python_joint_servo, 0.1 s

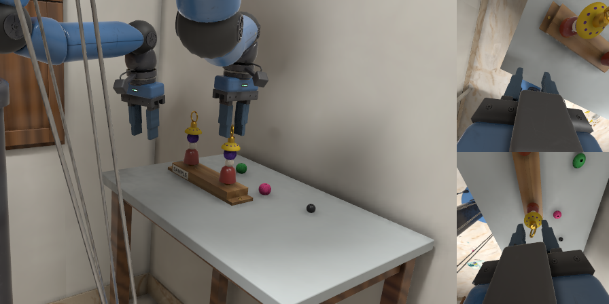R joints -40 22 73 0 -95 -53, 453 100 157, -1 0 -100, 100 5 -1, 36. L joints 14 -19 113 0 -87 4, 332 281 120, 12 4 -99, 32 -95 0, 41. Torso joints 830. Base. Camera -229 -681 411, 63 73 -28, 77 -63 9
right.servo_j([-0.699, 0.382, 1.271, 0.006, -1.655, -0.917])
right.gripper.move(0.036)
left.servo_j([0.248, -0.339, 1.970, -0.006, -1.510, 0.075])
left.gripper.move(0.041)
torso.move(0.830)
base.move(0.000, 0.000, 0.000)

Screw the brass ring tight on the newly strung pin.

right.servo_j([-0.701, 0.383, 1.269, 0.003, -1.658, -1.422])
